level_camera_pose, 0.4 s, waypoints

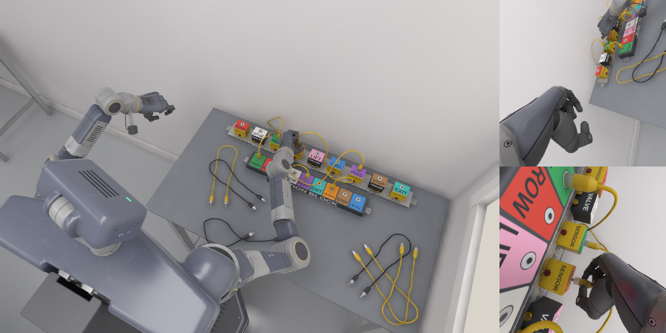R 167 1149 748, 77 48 41, -48 2 88, 2, tips 16 35 105, 18 59 108, 6 45 63, -10 43 55, -22 42 51. L -354 1007 780, -2 96 27, -92 9 -39, 10, tips 17 -29 106, 17 -65 108, 6 -43 74, -10 -40 66, -21 -39 59. Base. Camera 1236, -3 87 49, 100 3 0
R542787437577548541452502588002t500500500i500500500m500500500r500500500l500500500 L411752445498596527408509461010t500500500i500500500m500500500r500500500l500500500 B500500500

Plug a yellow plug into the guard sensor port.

R543792436577549541452502588000t505523486i506476482m500500499r499500500l500499501 L412752445498596527408509461011r500500499 B500499500
